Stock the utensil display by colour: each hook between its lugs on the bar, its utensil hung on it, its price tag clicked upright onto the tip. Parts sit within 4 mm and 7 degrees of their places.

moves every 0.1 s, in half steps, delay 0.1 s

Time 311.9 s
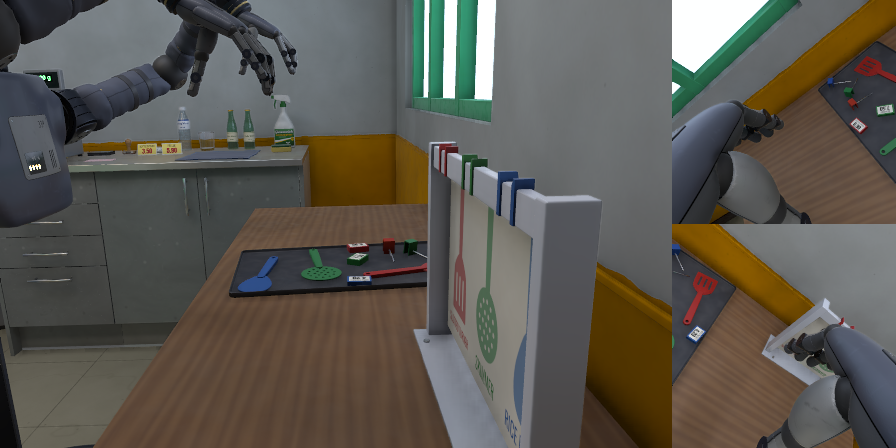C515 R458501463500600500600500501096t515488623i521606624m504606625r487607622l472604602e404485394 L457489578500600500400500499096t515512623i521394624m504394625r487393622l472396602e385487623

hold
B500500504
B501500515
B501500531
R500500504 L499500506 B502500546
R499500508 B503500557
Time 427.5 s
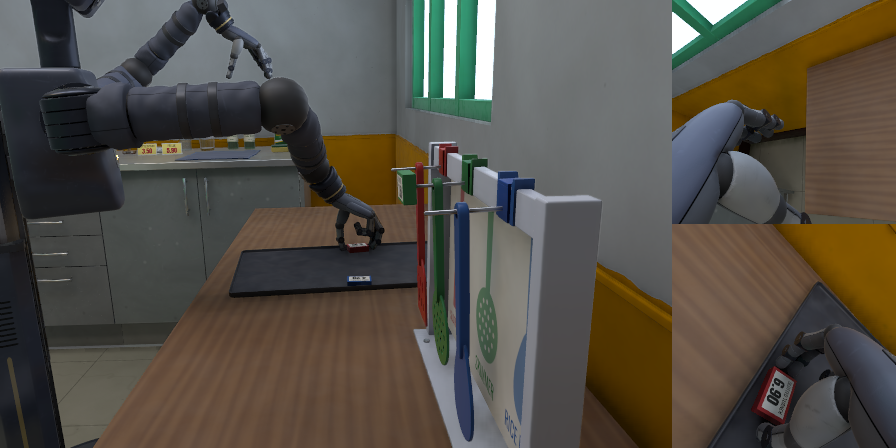C515 R509593557500600500598500522052t515513624i524580625m507580625r490540566l479539560e476509480 L436489641500600500410500456096t515512623i521394624m504394625r487393622l472396602e351486649

Rt500504500i500495500m500495500
Rt500504500i500495500m500495500
Rt500504500i500495500m500495500
Rt500505500i500498500m500498500l500500499
Rt501517498i499493499m499493498r500501498l500501498
Rt502528494i499488498m499488496r500500497l501500497
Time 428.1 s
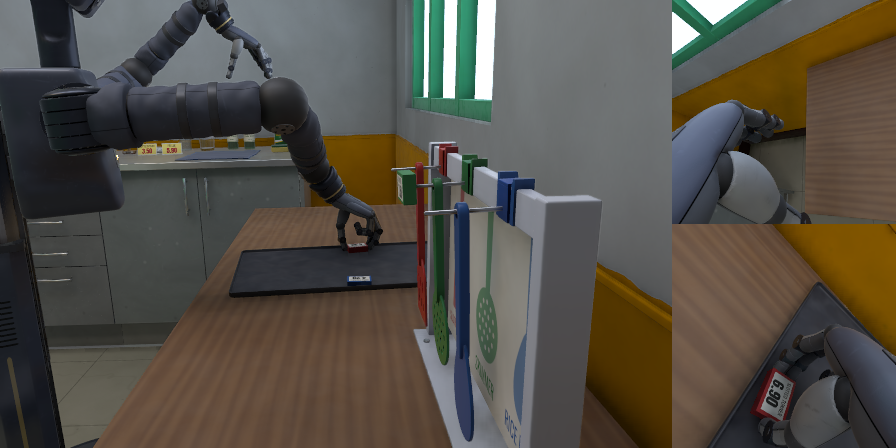C515 R509593557500600500598500522045t515516625i524575626m507575626r490540566l479539559e476509480 L436489641500600500410500456096t515512623i521394624m504394625r487393622l472396602e351486649

Rt503530492i499486497m499486495r500500497l501501497
Rt503531491i499483496m500484495r500500497
Rr500500497l501500498
Ri498483496r500500497l500500498
Rm499484495r500500497l500500498
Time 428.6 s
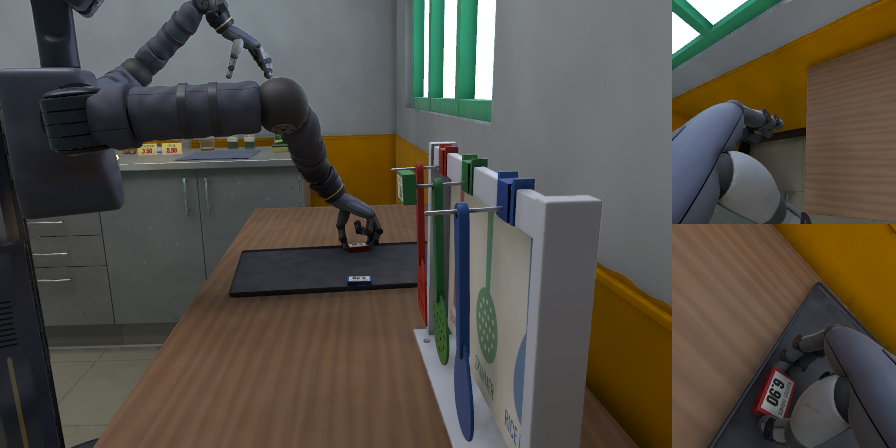C515 R509593557500600500598500522042t515518624i524575625m507575625r490540561l479540555e476509480 L436489641500600500410500456096t515512623i521394624m504394625r487393622l472396602e351486649

hold
R500498500r500501498l500501498
R500494500
R500486500e500488502
R500474500r499501499l500501498e498476496
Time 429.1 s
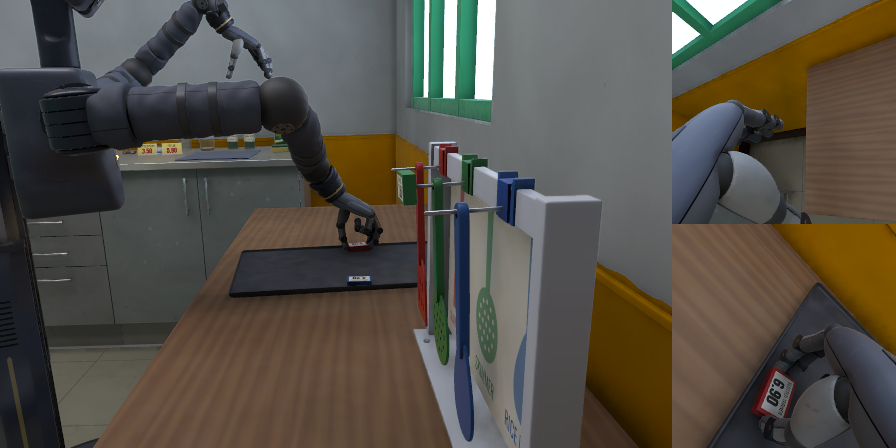C515 R509592557500600500598500522042t515518624i524575625m507575625r491541558l479541552e476507480 L436489641500600500410500456096t515512623i521394624m504394625r487393622l472396602e351486649

R499460492500500498500
R501448478501502494500
R505438458501500488500r500501499
R508436434502498480500
R506438412501496476500e490460410
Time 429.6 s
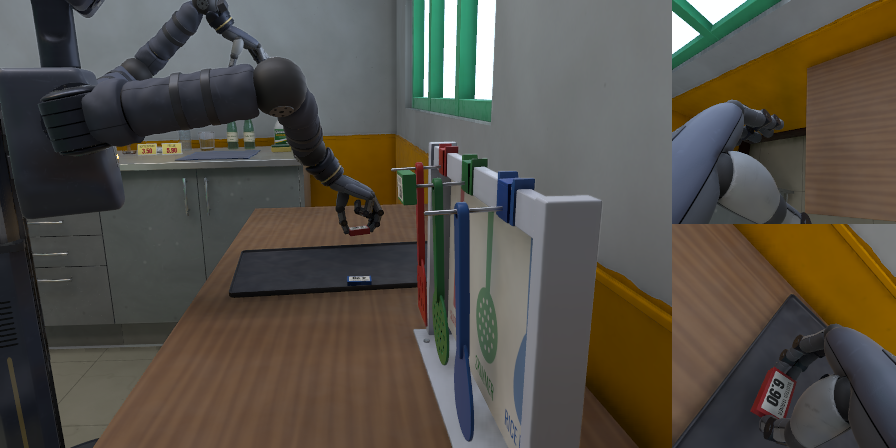C515 R511578549509600501597491522042t515518624i524575625m507575625r490542556l478542551e475499469 L436489641500600500410500456096t515512623i521394624m504394625r487393622l472396602e351486649

R504444398499492472500
R500450391495488469500e476496374
R497458387494486467500e467518367
R493462386490482467500e454532360
R487468384486478466500e437544362
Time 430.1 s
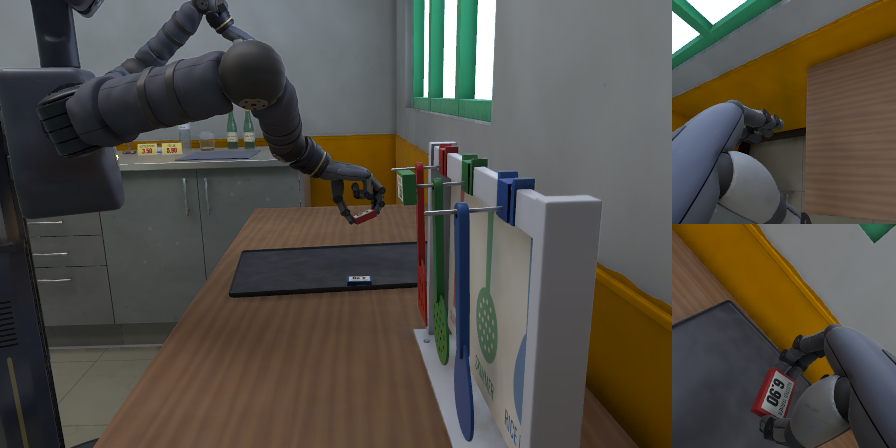C515 R511564520537593500587465534042t515518624i524575625m507575625r490542556l478542551e467499436 L436489641500600500410500456096t515512623i521394624m504394625r487393622l472396602e351486649

R483474383482476466500e418548358
R481478383478474465500e397554363
R481480385474474465500e380554375
R483482389472474467500
R484482393472476467500
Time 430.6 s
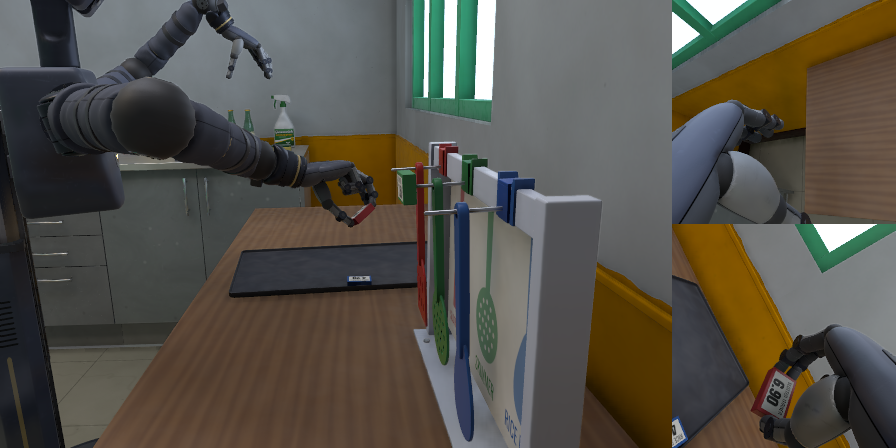C515 R507557486568573494559451564042t515518624i524575625m507575625r490542556l478542551e439512401 L436489641500600500410500456096t515512623i521394624m504394625r487393622l472396602e351487649

R484482395470478466500
R486482398467478468500
R489480400465478468500
R491476402466480466500
R495472405466480466500
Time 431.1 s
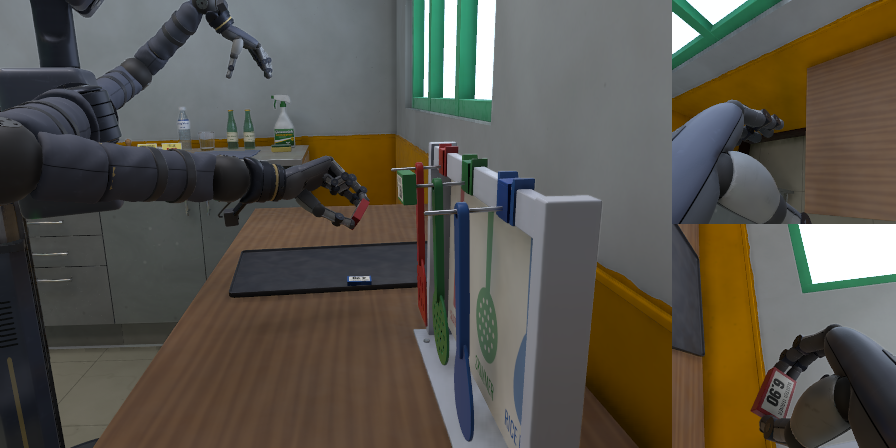C515 R505550459588546491529461587042t515518624i524575625m507575625r490542556l478542551e401520389 L436489641500600500410500456096t515512623i521394624m504394625r487393622l472396602e351486649

R499468405466482466500
R501464405466484466500
R505458406466484466500
R511454407466484466500e463564520
R514452413470486466500e488556519
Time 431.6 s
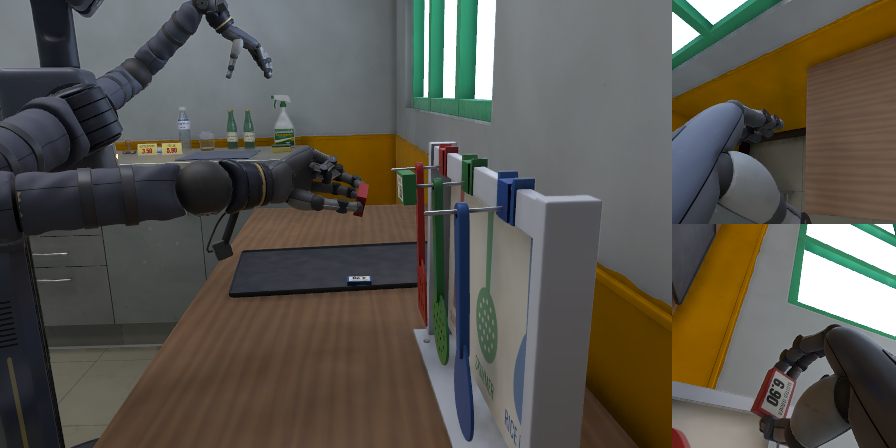C515 R506539436598516495508483598042t515518624i524575625m507575625r490542556l478542551e382534392 L436489641500600500410500456096t515512623i521394624m504394625r487393622l472396602e351486649

R515454423473488469500e504546515
R513462441478492477500e513530508
R509472461486494484500t501531491r500501500e514516504
R504482480491496491500e510506501
hold
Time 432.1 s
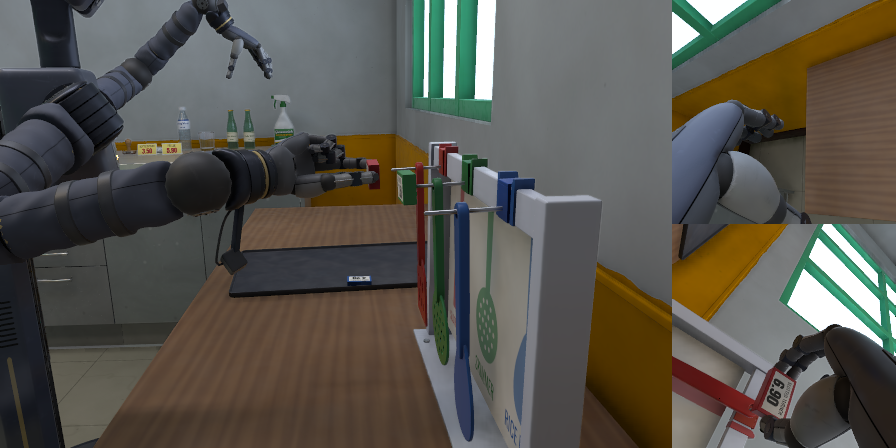C515 R509529422600496501499500600042t514518624i524575625m507575625r490543556l478542551e384542394 L436489641500600500410500456096t515512623i521394624m504394625r487393622l472396602e351486649

hold
R500500500
hold
R502500500
R506500501502500498500t504531491
R510500499
R514500500502500498500
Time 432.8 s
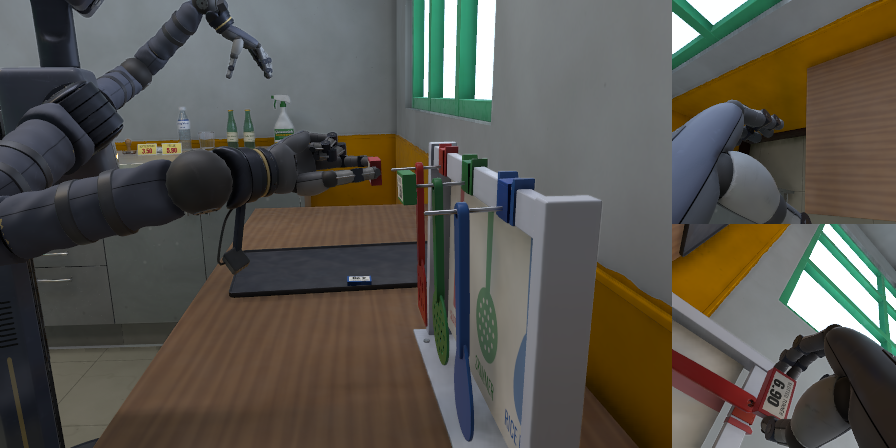C515 R510529422600496501499499600042t514518624i524575625m507575625r490543556l478542551e385542394 L436489641500600500410500456096t515512623i521394624m504394625r487393622l472396602e351486649

R516500500
R516500500500498498500
R516500500
R516500500
R516498500
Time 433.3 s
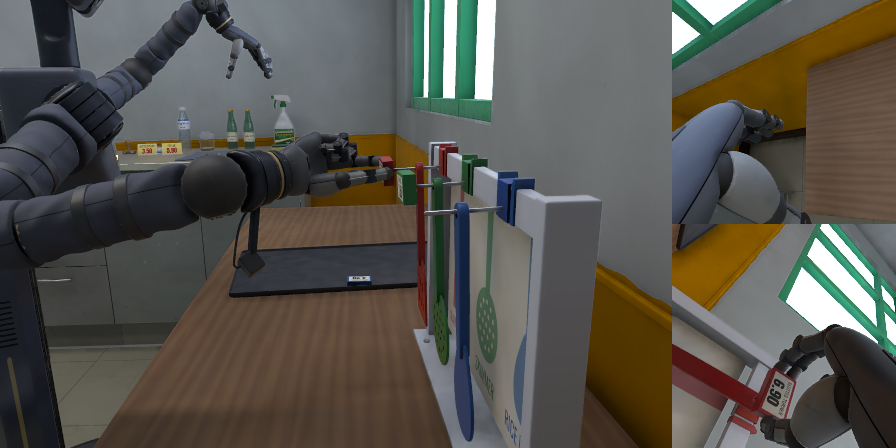C515 R514529422600495502498499600042t514518624i524575625m507575625r490543556l478542551e390543394 L436489641500600500410500456096t515512623i521394624m504394625r487393622l472396602e351486649

R516498500500502502500
R518498500
R524498499500500502500
R528500499502500504500
R529500497
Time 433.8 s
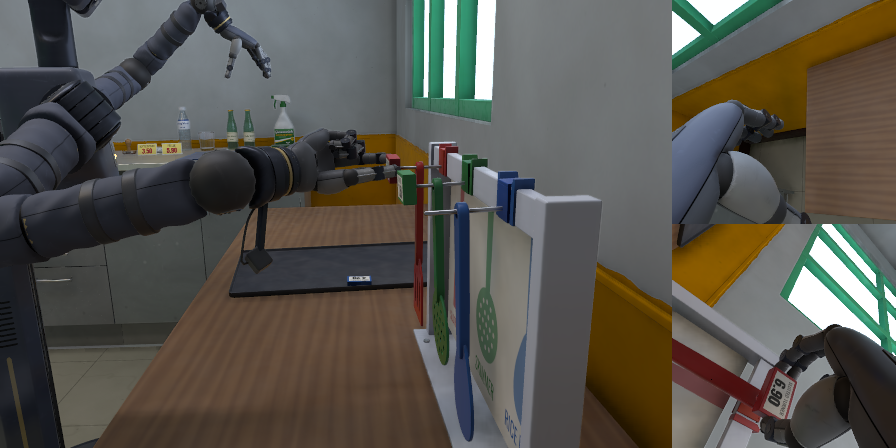C515 R516528422600496502498499600042t514517624i524574625m507574625r490543556l478542551e392540393 L435488641500600500410500456096t515512623i521394624m504394625r487393622l472396602e351486649

R528500499
R528502499
L510502501
hold
hold
R524502499
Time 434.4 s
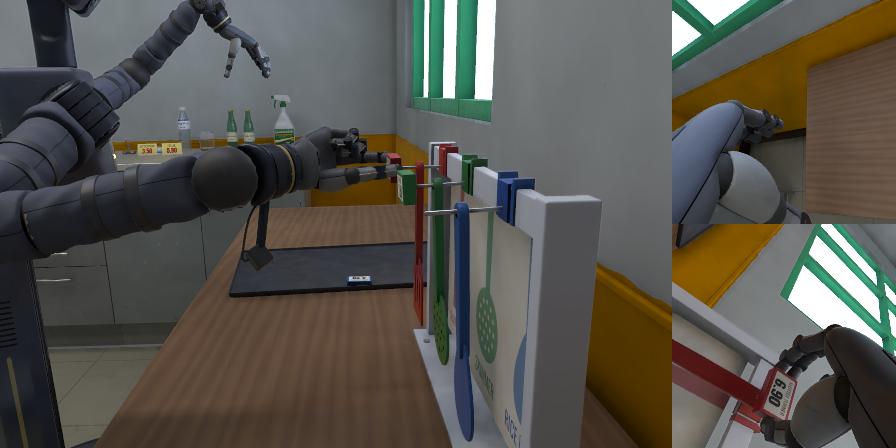C515 R516528423600497502498498600042t514517624i524574625m507574624r490543556l478542551e393540393 L435488641500600500410500456096t515512623i521394624m504394625r487393622l472396602e351486649

R518504498 L512504499
R508506497498500498500
R500506498498500496500
R498504500
R496502500500500498500
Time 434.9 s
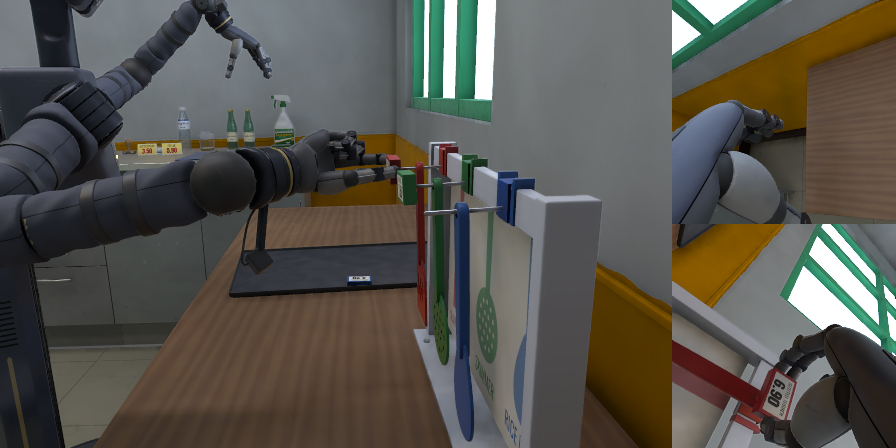C515 R516529423600495502498498600042t514517624i523574625m506574625r490543556l478542551e391541394 L436489641500600500411500455096t515512623i521394624m504394625r487393622l472396602e351486649

R494502499 L502500500
hold
R496500500 L500500500
hold
Rt502524495i499488498m499488497
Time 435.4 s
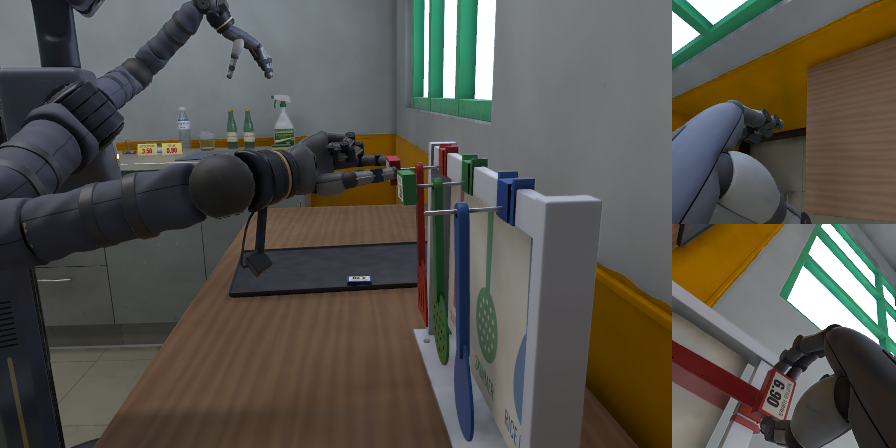C515 R515529422600494502498498600042t514517624i523574625m506574625r490543556l478542551e390542394 L437489641500600500410500455096t515512623i521394624m504394625r487393622l472396602e351486649

R500500500t501508499i500496499m500496499
R504502500t500499500i500501500m500501500
R504502500t500498500i500502500m500502500 L496500500
Rt500497500i500503500m500503500 L498500500
Rt500496500i500504500m500504500
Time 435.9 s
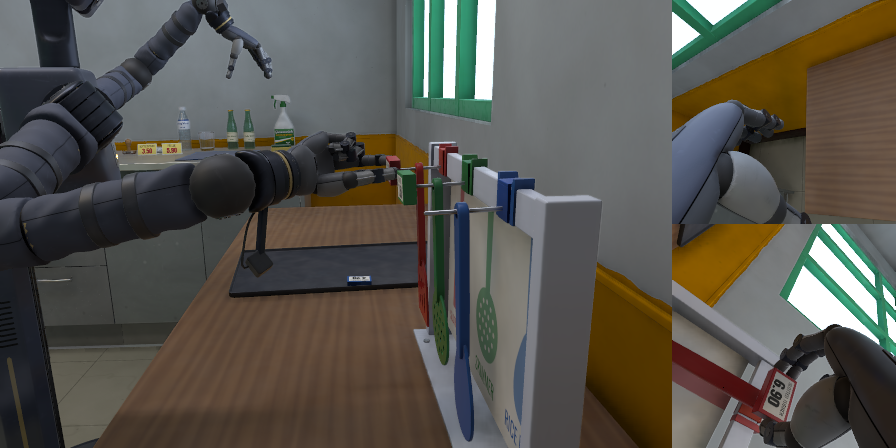C515 R516529422600494502498498600048t514514624i524577625m506577625r490543556l478542551e391542394 L436489641500600500410500456096t515512623i521394624m504394625r487393622l472396602e351486649

R500500500t501493500i500508500m500508500r500498503l500499504
R490498501t501495500i500506500m500506500r500499503l500499503
R480498500t501498500r500498506l501498505
R469500505500500504500r500500504l500500503e473502503
R464502512499500510500r500500504l500500503e468486498
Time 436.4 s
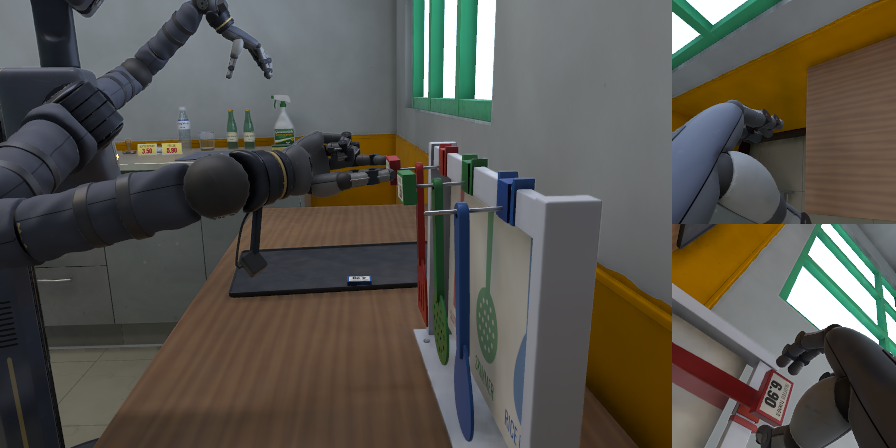C515 R512529423600496502498499600060t515509624i524584625m506584625r490541562l478540556e387542394 L436489641500600500410500456096t515512623i521394624m504394625r487393622l472396602e351486649

R467504522498500520500r500500502l500500502
R474508535498500532500r500500502
R484512551497498542500r500500502l500500501
R493518560496498548500l500500501
R498524566498498550500r500499501
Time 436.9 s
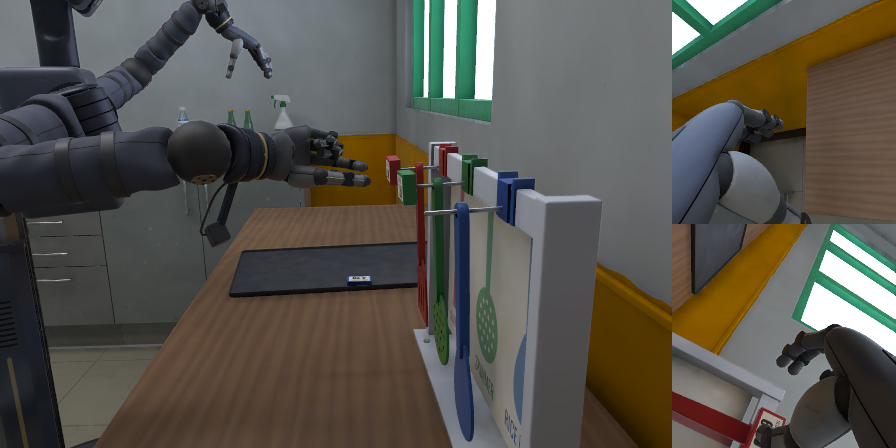C515 R506533433596526502498501600060t515509624i524584625m506584625r490541565l478540558e385519389 L436489641500600500410500456096t515512623i521394624m504394625r487393622l472396602e351486650

R500532568498498550500r500499501
R502540571498500552500l501500501e572408504
R502546573498500552500e583430512
R504550573500500550500l501499501
R505554575500502550500
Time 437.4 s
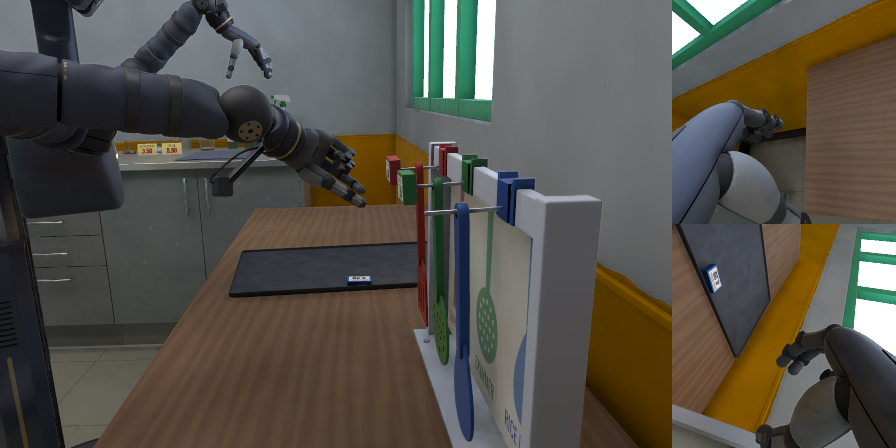C515 R506545452574567502496501600060t515509624i524584625m506584625r490540566l479539560e405496390 L436489641500600500410500455096t515512623i521394624m504394625r487393622l472396602e351486650

R507560579500502550500
R506566583500502550500
R508570587502502549500
R510572590500504548500
R512574592500506548500
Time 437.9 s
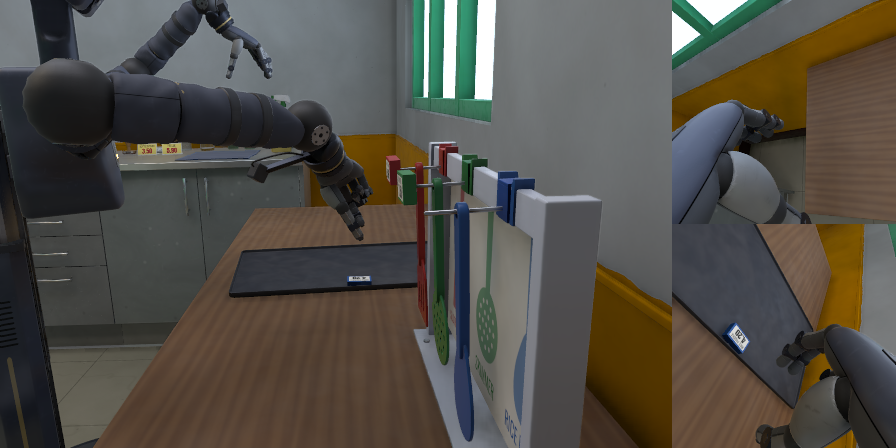C515 R507564475536593501498499600060t515509624i524584625m506584625r490540566l479539560e434511398 L436489641500600500410500456096t515512623i521394624m504394625r487393622l472396602e351486650

R513574594501506546500
R512568588499504540500e580584578
R507556577498502532500
R506538555499502522500
R502524532501502512500
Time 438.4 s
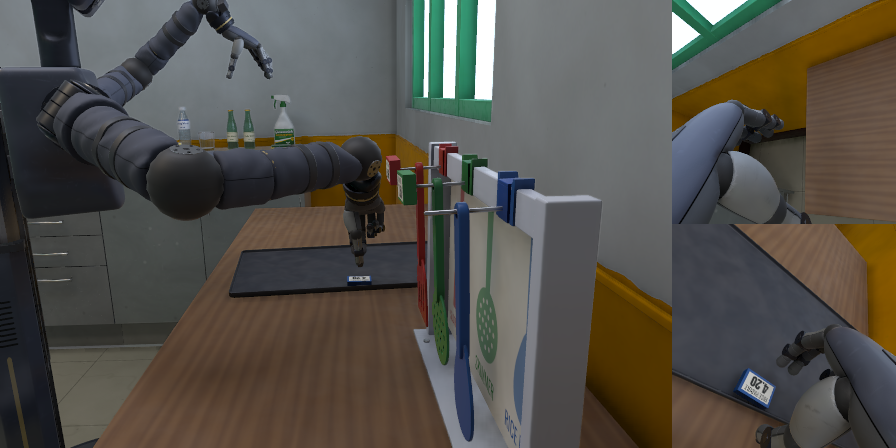C515 R508581496502600500502500600060t515509624i524584625m506584625r490540566l479539560e453532417 L436489641500600500410500456096t515512623i521394624m504394625r487393622l472396602e351486650

R501512512500502504500
R500504504
R500500500500500500500
R500498500
hold
hold
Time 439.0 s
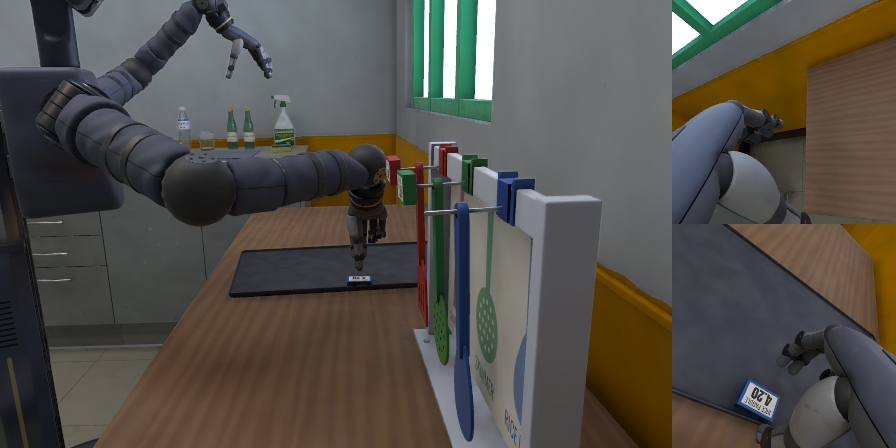C515 R508582498500600500503500600060t515509624i524584625m506584625r490540566l479539560e454533419 L436489641500600500410500456096t515512623i521394624m504394625r487393622l472396602e351486650

hold
R500506500t500506500i500495500m500495500
R500510500
R500508500t500506500i500495500m500495500
R500504500t500504500i500496500m500496500
R500514500500498500500t500506500m500497499r500500499l500500499
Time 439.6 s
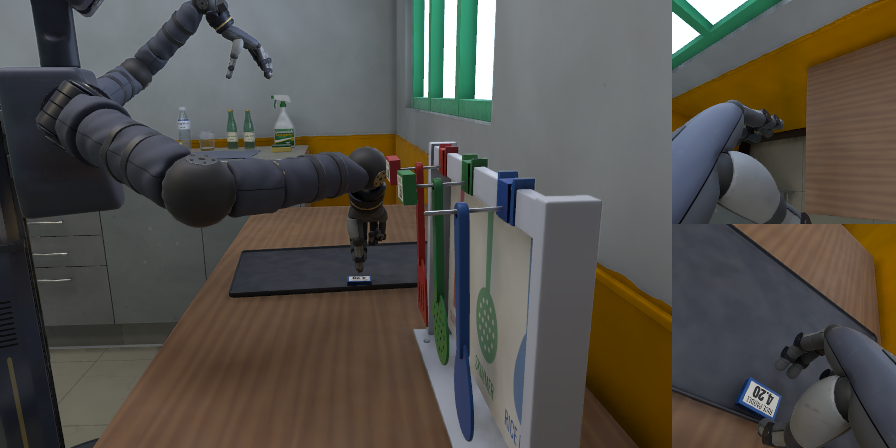C515 R508584498500600500503500600047t515516624i524578625m506578625r490540566l479539560e454534419 L436489641500600500410500456096t515512623i521394624m504394625r487393622l472396602e351486650

R500528500t500502500m500498500r499500500l500501500
R500534502t500505500i500497500m500496500r500500499l500500499
R500532500t500499500i500499500m500500501r500501500l500500501
R498524500m500501500r501500500
R498516498i500501500r500500501
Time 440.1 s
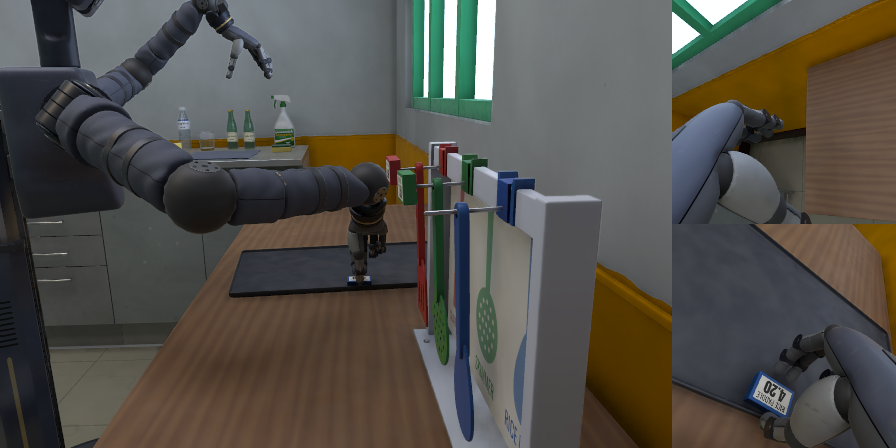C515 R508592498500600500502500600042t515518624i524575625m506576626r490540566l479539560e454536420 L436489641500600500410500456096t515512623i521394624m504394625r487393622l472396602e351486650

R500508498500498500500
R500504498l500500499
R500500498
hold
hold
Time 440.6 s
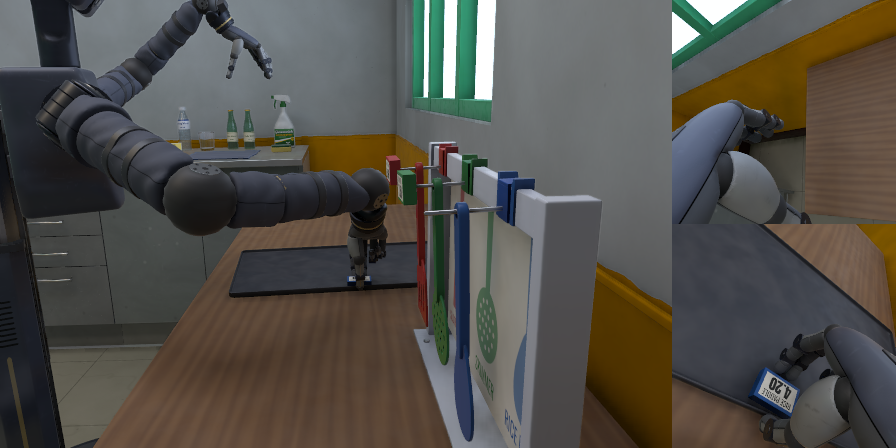C515 R508593497500600500501500600043t515518624i524576625m506576625r490540567l479539559e454537420 L436489641500600500410500456096t515512623i521394624m504394625r487393622l472396602e351486650

hold
Rt500505500i500495500m500495500
hold
Ri500495500m500495500
Rt500499500i500495500m500495500
Ri500495500m500495500
Ri500495500m500495500
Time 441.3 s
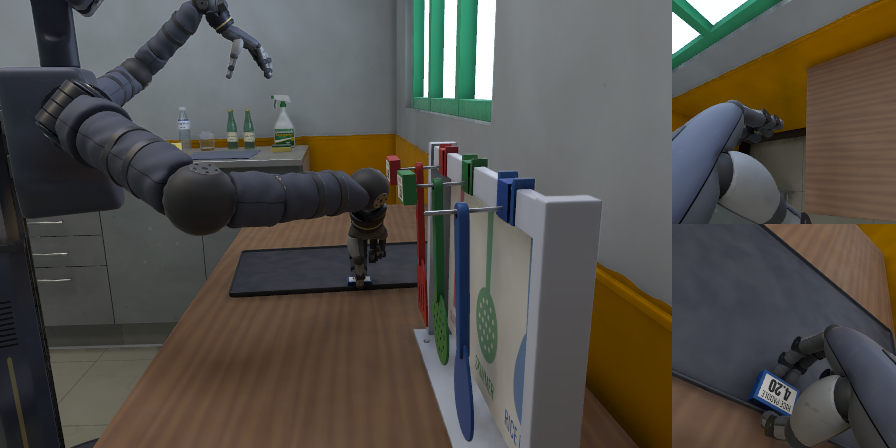C515 R508593497500600500501500600033t515520624i524568625m506569625r490540567l479539559e454537420 L436489641500600500410500456096t515512623i521394624m504394625r487393622l472396602e351486650

Ri500495500m500500499
Ri500495500m500501500
Rt500503500i500499500m500498500r500500499
Rt501513498i499495498m500493498r500500498l500500499
Rt502523495i498490497m499488496r500500497l501500497
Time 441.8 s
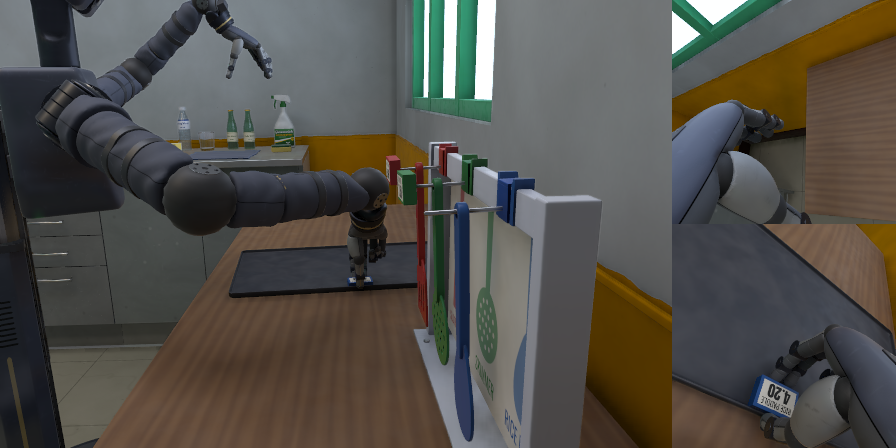C515 R508593497500600500501500600030t515520624i524564626m506567625r490540566l479539559e454537420 L436489641500600500410500456096t515512623i521394624m504394625r487393622l472396602e351486650

Rt503530491i498486495m499486494r500500497
Rr500500497l501501497
Rt503530491i498485495m500485495r500500497
Rr500500497l500500498
Rr500500497l500500498
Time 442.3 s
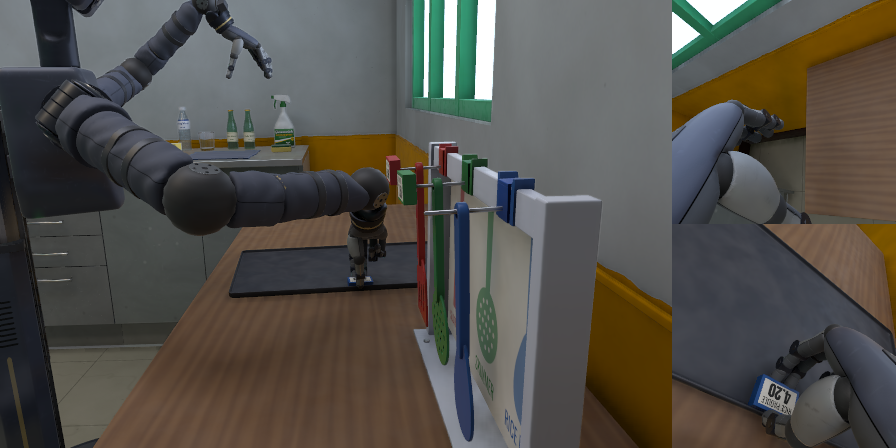C515 R508593497500600500501500600026t515523624i524563625m507565625r490540561l479540555e454537420 L436489641500600500410500456096t515512623i521394624m504394625r487393622l472396602e351486650

hold
R500500500t503530490r500501497l500501498
R500498500
R500488500
R500474500m498486493r499501499l500501499
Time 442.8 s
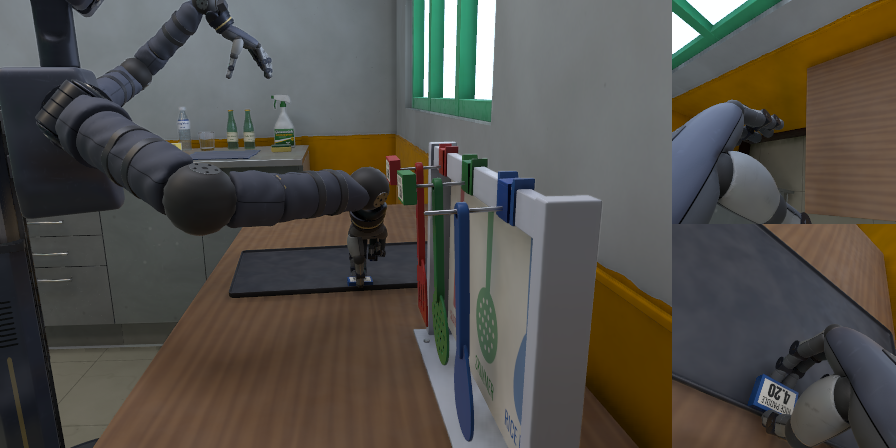C515 R508591497500600500501500600026t515523624i524563625m507565626r490541557l479541552e454536420 L436489641500600500410500456096t515512623i521394624m504394625r487393622l472396602e351486650

R499460492500500496500
R499450478497496492500
R495448455493492487500m500486494r500501499
R492450429488486481500
R490454408485482474500
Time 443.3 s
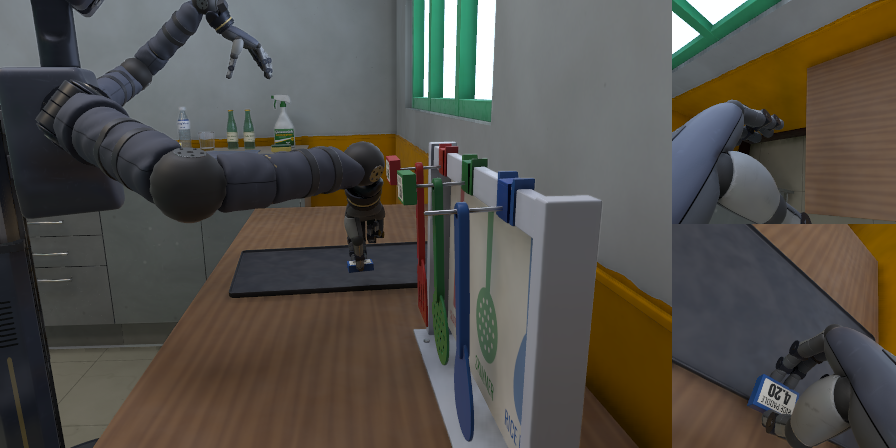C515 R508579488510599495496505600026t515523624i524563625m506565625r490542556l478542551e450529412 L436489641500600500410500456096t515512623i521394624m504394625r487393622l472396602e351486650

R490456396483478472500
R489460390481476472500
R489462388479474469500
R489462386479474469500
R487462386477474471500
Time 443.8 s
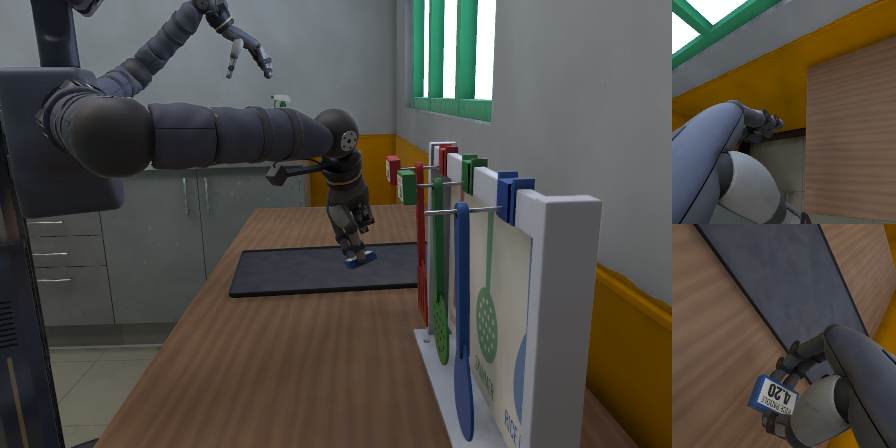C515 R506568458540590484478526594026t515523624i524563625m506565625r490542556l478542551e432510398 L436489641500600500410500456096t515512623i521394624m504394625r487393622l472396602e351486650

R487462386475474473500
R489464386475472473500e424436479
R491464386475472471500e421450483
R491464386473472471500e427456490
R493464386471472472500
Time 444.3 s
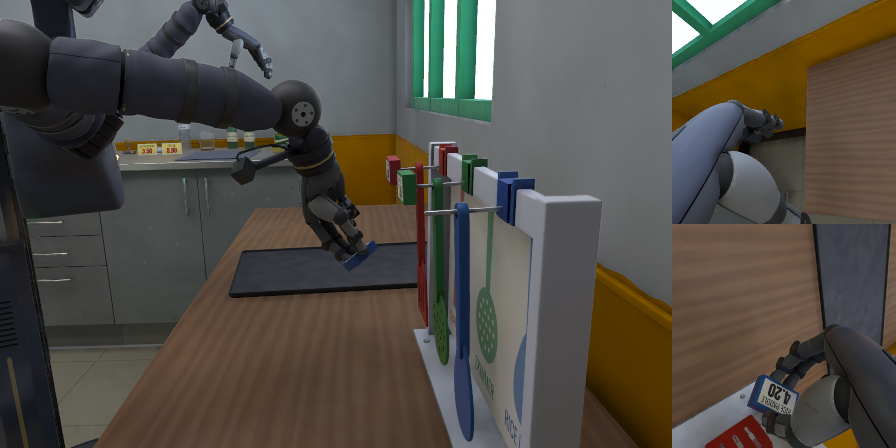C515 R504557424569569478466557575026t515523624i524563625m506565625r490542556l478542551e412493392 L436489641500600500410500456096t515512623i521394624m504394625r487393622l472396602e351486649

R495462385469472472500
R497462385469472472500
R497462387467474470500
R499464389465474470500
R503462390465474470500e450518494
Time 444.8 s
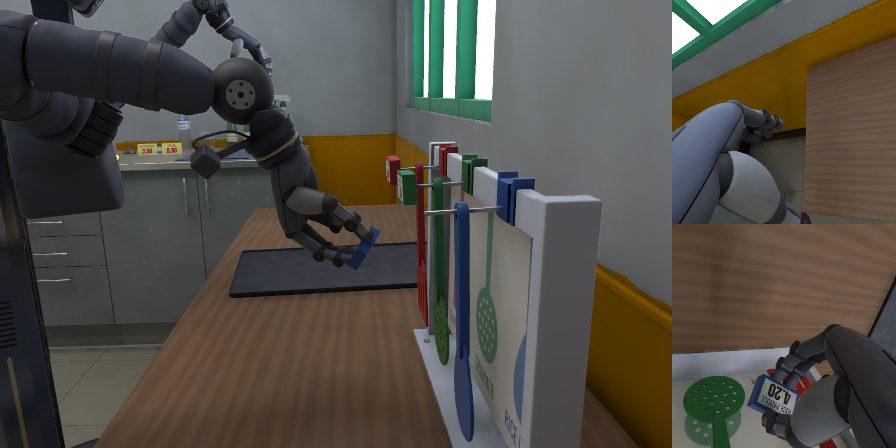C515 R504547397588544481469582549026t515523624i524563625m506565625r490542556l478542551e395488391 L436489641500600500410500456096t515512623i521394624m504394625r487393622l472396602e351486649

R506462392465476470500e457530493
R508464396465478470500
R509464402465478470500
R513464409467480468500
R512466417471482470500
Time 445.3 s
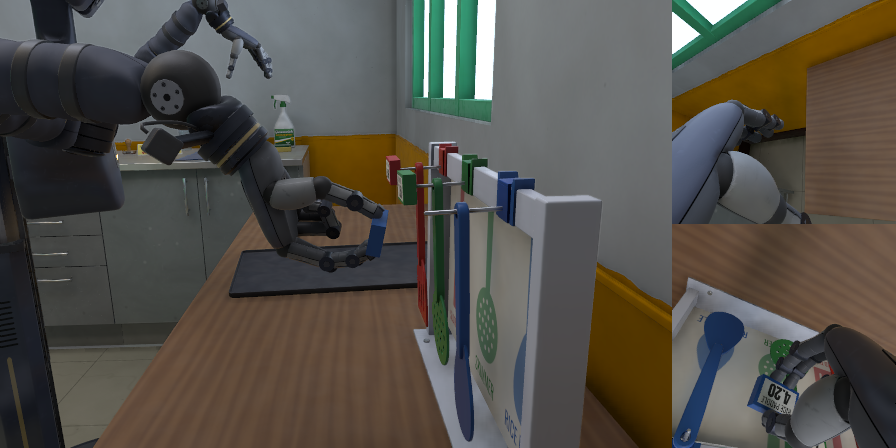C515 R507535370599513492489598516026t515523624i524563625m506565625r490542556l478542551e386498389 L436489641500600500410500456096t515512623i521394624m504394625r487393622l472396602e351486649

R512472429475484475500
R510478449480488482500
R508486467485494488500
R504492482493498493500
hold
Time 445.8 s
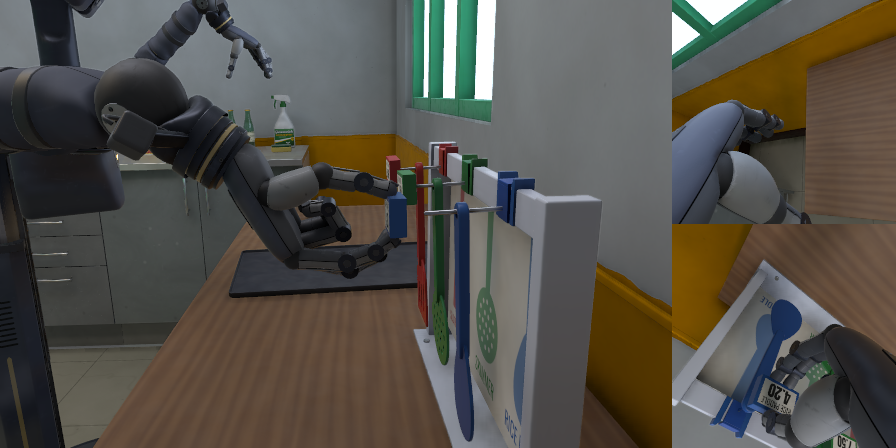C515 R509530357600497501503600500026t515523624i524563625m506565625r490542556l478542551e387507388 L436489641500600500410500456096t515512623i521394624m504394625r487393622l472396602e351486649

R500498500
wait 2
R502500500
R506500501504498498500
R510502499508498499500
R514504500510498499500
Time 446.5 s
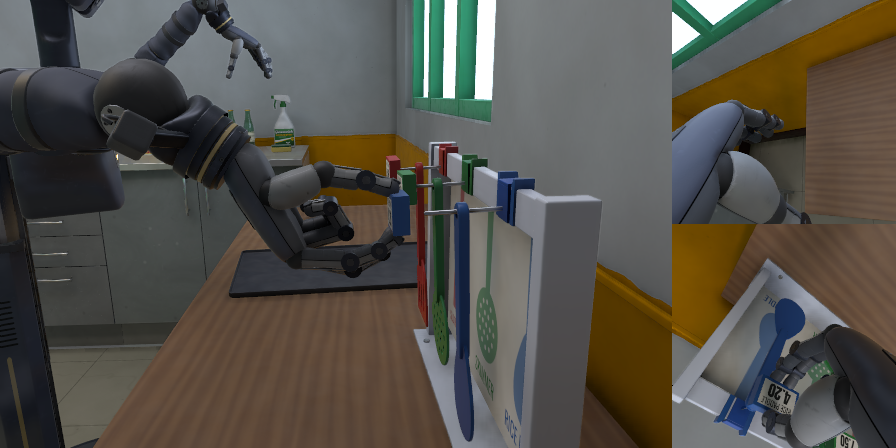C515 R510530357600496501504600502026t515523624i524563625m506565625r490542556l478542551e389508388 L436489641500600500410500456096t515512623i521394624m504394625r487393622l472396602e351486649

R516504500508500499500
R516500500506500499500
R516498500
R516498500
R518498500500500502500
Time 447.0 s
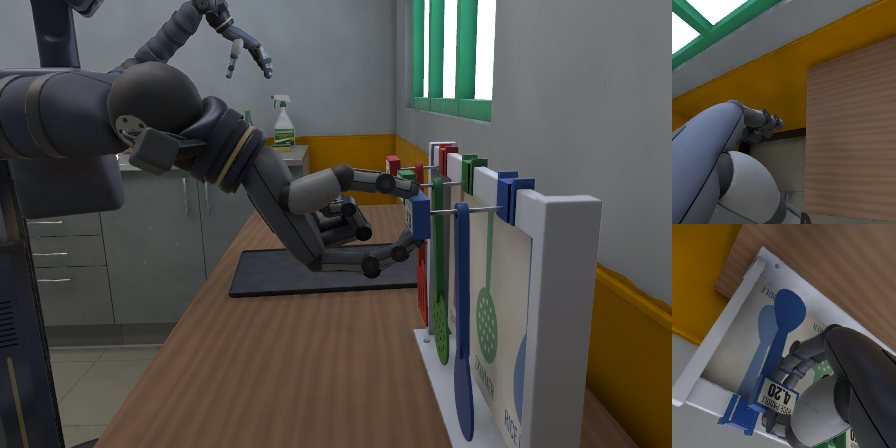C515 R514530357600495501505600508026t515523624i524563625m506565625r490542556l478542551e393509388 L436489641500600500410500456096t515512623i521394624m504394625r487393622l472396602e351486649

R518498500
R520496502500500502500
R526496503500500502500
R528498503500500502500
R528500503500500502500
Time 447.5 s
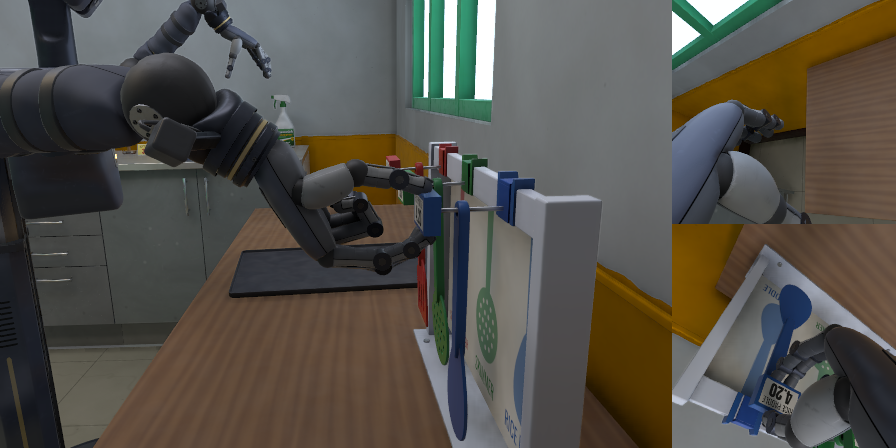C515 R516529356600497501503600508026t515523624i524563625m506564624r490542556l478542551e397508388 L436489641500600500410500456096t515512623i521394624m504394625r487393622l472396602e352487649

R528500505 L506502501
hold
hold
hold
R520500504
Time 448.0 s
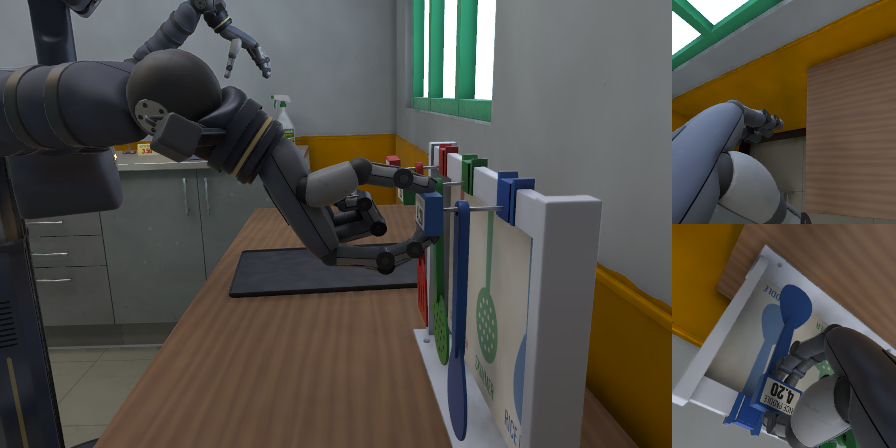C515 R517529357600498501502600508025t514523624i523563625m507564624r490542556l478542551e397508388 L435488641500600500410500456096t515512623i521394624m504394625r487393622l472396602e351487649

R516500504500498498500
R506502503500498496500 L510502499
R498504504500500496500e488510499
R496504504e488514499
R496502504500500498500e492510499
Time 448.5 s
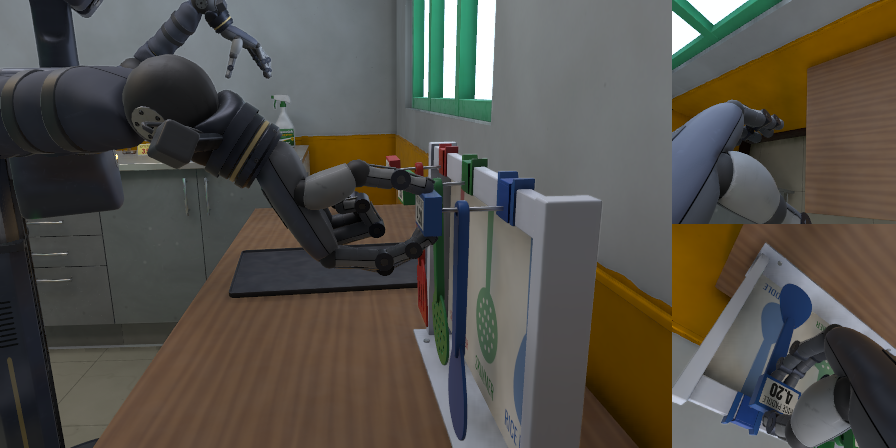C515 R516530357600496501504600508026t515523624i524563625m506564625r490542556l478542551e395510388 L436489641500600500410500455096t515512623i521394624m504394625r487393622l472396602e351486649

R496502500e496502500
L500502500
hold
L500500500
hold
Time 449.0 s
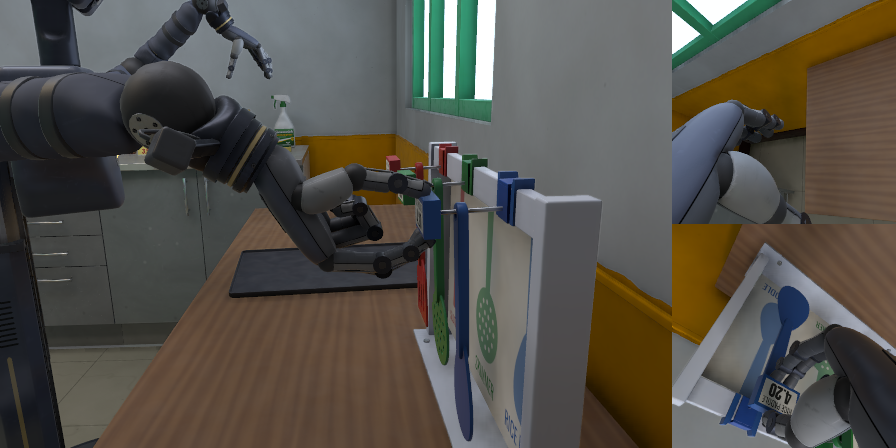C515 R516530357600495501505600508026t515523624i524563625m506565625r490542556l478542551e394510388 L437489641500600500410500455096t515512623i521394624m504394625r487393622l472396602e351486650

hold
hold
R498498502 L498498502
hold
hold
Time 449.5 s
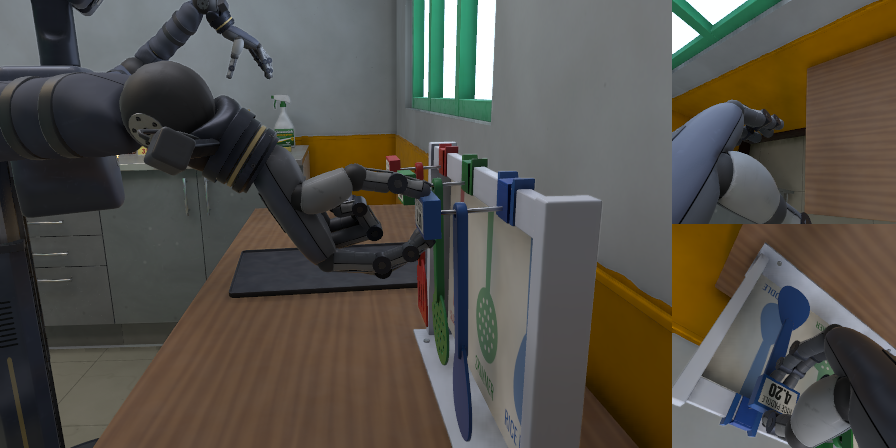C515 R516530357600495501504600508026t515523624i524563625m506565625r490542556l478542551e394510388 L437489641500600500410500456096t515512623i521394624m504394625r487393622l472396602e351486650

L498500500
hold
R498500500t502518496i499491498m499491497
R502500500t500503500i500498500m500498500
R504500500t500499500i500501500m500501500
R504498500t500498500i500503500m500502500
